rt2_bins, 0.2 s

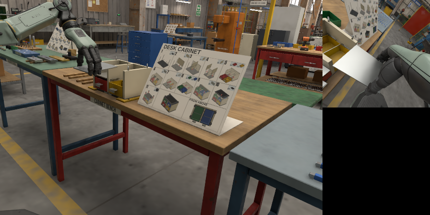R 465 -38 1015, 6 5 -100, 20 -98 -3, 102, tips 19 -7 149, 27 114 151, 5 114 150, -16 114 146. Base. Camera 23 -1021 1233, 62 70 -34, 76 -64 6

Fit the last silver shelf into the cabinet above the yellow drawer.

0 121 120 108 124 136 130 62 128 128 128 128 128 128 128 128 128 128 128 128 128 128 128
